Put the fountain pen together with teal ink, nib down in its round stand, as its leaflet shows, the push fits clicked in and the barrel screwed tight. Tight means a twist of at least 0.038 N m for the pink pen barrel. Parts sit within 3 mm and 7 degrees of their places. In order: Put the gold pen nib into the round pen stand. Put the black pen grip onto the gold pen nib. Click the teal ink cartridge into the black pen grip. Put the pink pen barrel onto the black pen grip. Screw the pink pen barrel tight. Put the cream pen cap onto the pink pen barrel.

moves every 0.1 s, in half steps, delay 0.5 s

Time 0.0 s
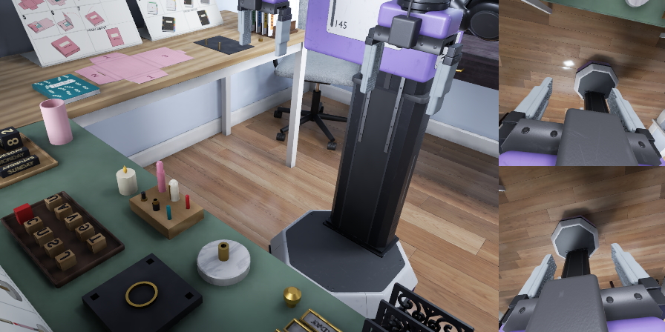C533 R509568475500600500427500568094e479490550 L558560394500600500427500568094e641499404

hold
B505500502
B517500508
B533500515
B546501521
L494506490 B552501525
B551501524
B544501519
L504496507 B530501514
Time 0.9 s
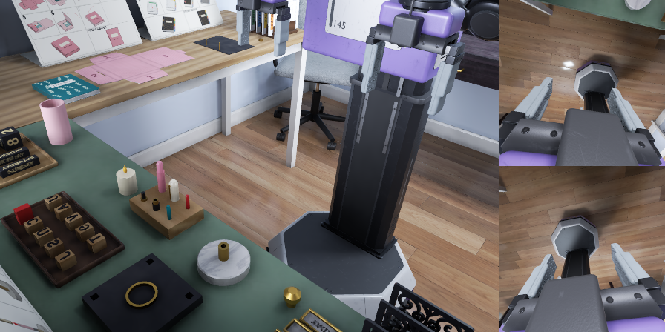C533 R506567470500600499425500566094e474490543 L557559389499600499425500567094e639499400

B513500506
hold
hold
hold
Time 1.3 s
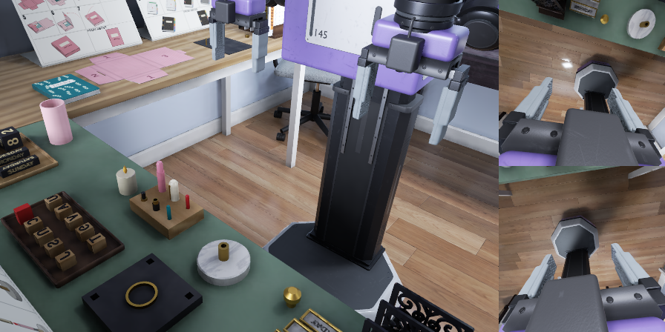C533 R495568449500600500421500562094e462490525 L551560371500600500421500562094e634499391

hold
hold
hold
hold
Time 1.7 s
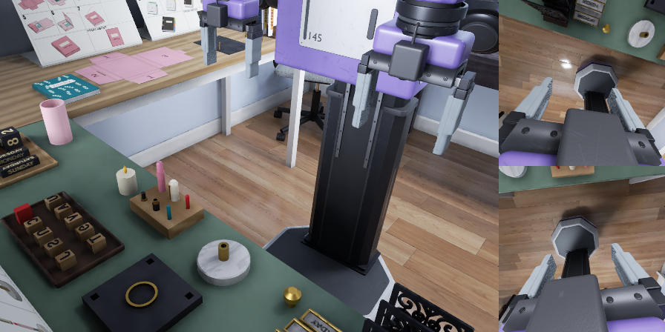C533 R493568444500600500420500560094e456490515 L550560367500600500420500560094e632499386

R485502490500498500500
R466508473500496500500
R439516450500494500500
R420520433500492500500e477528460
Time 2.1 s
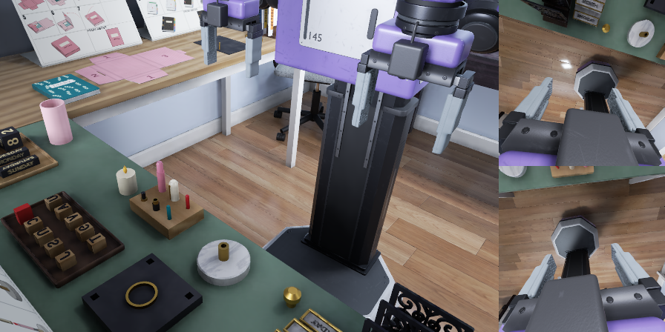C533 R493568444500600500420500560094e456490516 L550560367500600500420500561094e632499386

R404524421500490500500e475534452
R397528417498488501492e474540446
R394536416498488501500e478542441
R396546415498486501480e478546439
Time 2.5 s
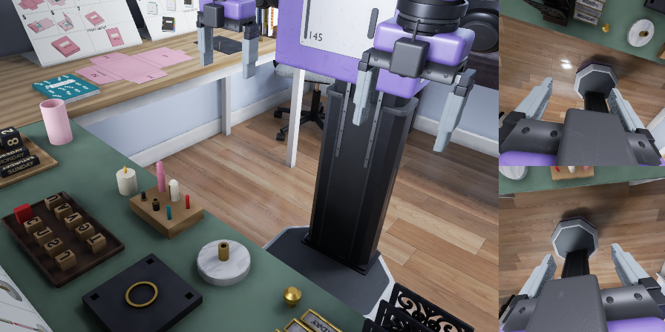C533 R489569440500600500419500559094e455491514 L550560368500600500420500561094e632499386

R401562421498486501500e481552435
R410578427498486501472e481558435
R423594438499486503500e483562438
R436600449498488501485e484564444
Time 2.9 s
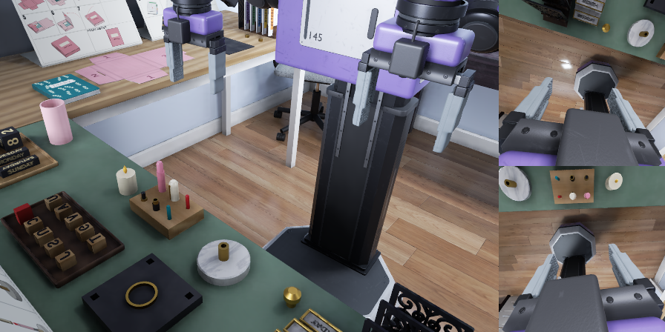C533 R474573427501600500416500554086e451497505 L550560368500600499420500560094e632499386

R453592462498490501500e488556456
R469574474498492501500e492542470
R483546487e494526482
hold
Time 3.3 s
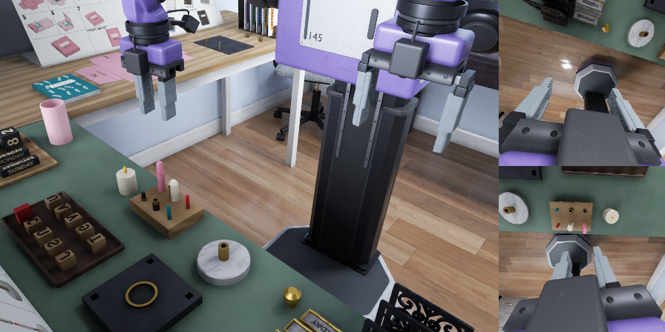C533 R460582416501600501412500548038e449503497 L550560367500600499420500560094e632499386

hold
R500502500498500501500
R500500500
hold
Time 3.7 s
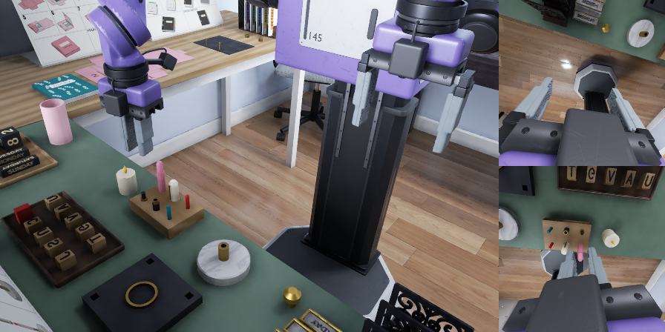C533 R453597410500600501410500543023e447513488 L550560367500600500420500560094e632499386

R500508500
R500522500
R500546500
R500570500
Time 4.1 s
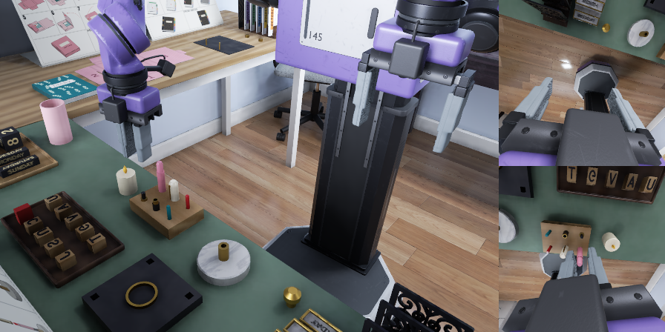C533 R452598410500600500409500542023e447514488 L550560368500600500420500561094e632499386

R500588500500500500497e495542480
R500594500e494550478
R500588500
R500570500
R500548500
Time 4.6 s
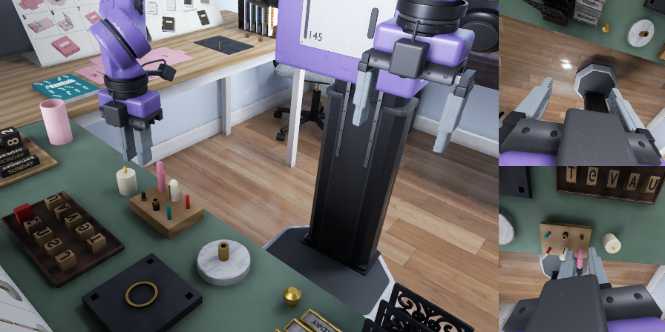C533 R452601410500600500409500542023e447515487 L550560368500600500420500560094e632499386

R502526499
R500512500
hold
hold
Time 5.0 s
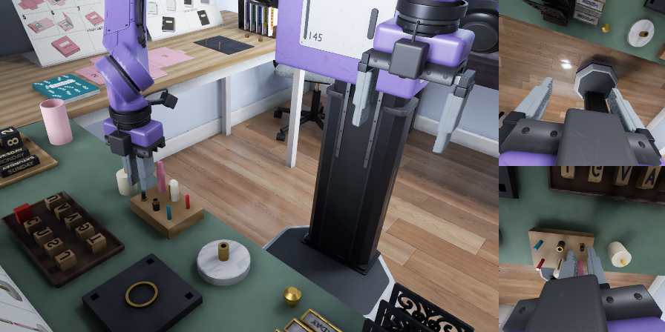C533 R452617410500600500409500543020e446523483 L550560367500600500420500560094e632499386

hold
R500500500500500500480
hold
hold
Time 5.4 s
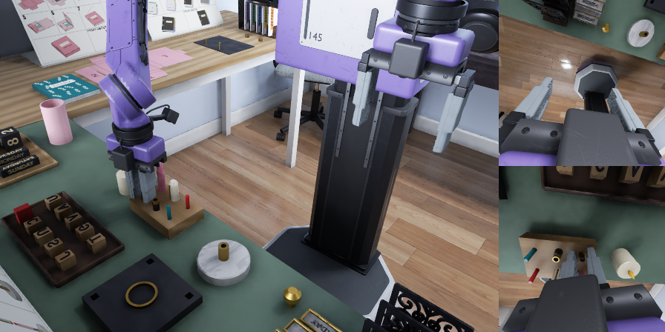C533 R452622410500600500409500542020e446525482 L550560368500600500420500560094e632499386

hold
hold
hold
R500480500
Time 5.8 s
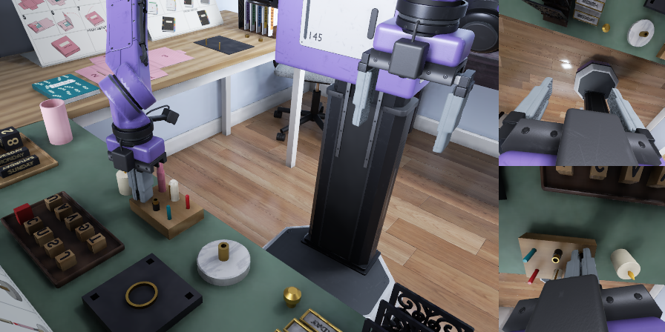C533 R452622410500600500409500542007e446525482 L550560368500600500420500560094e632499386

R500458500
R500428500
R503406501e501458525
R510386494e506450522
R524382482e515450510
R551408457e529460474
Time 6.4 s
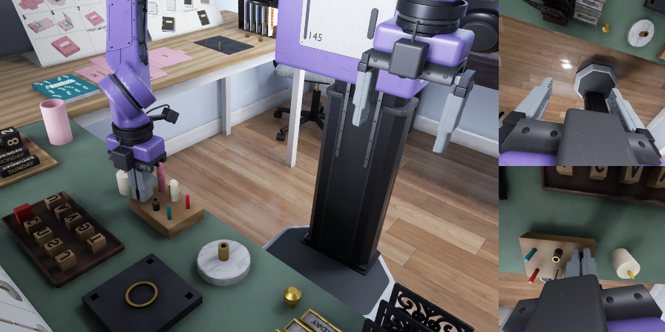C533 R452621410500600500409500542007e446525482 L550560367500600500420500560094e632499386

R578444432e544476440
R598474414e555492415
R607492406e563502406
R611498404e570512404
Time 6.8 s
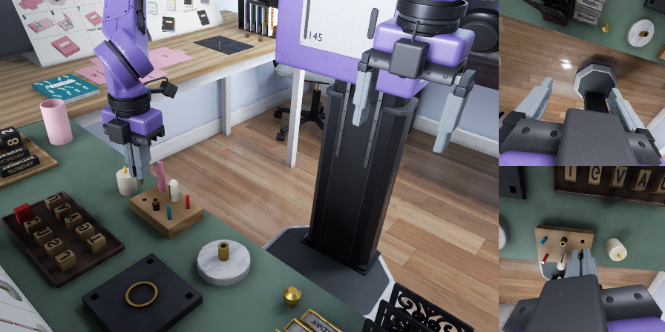C533 R453603409500600499409500543007e447516486 L550560368500600500420500560094e632499386

R613500403497500499500e576518408
R611502404e582526409
R607508406e586534416
R590532423e575546427
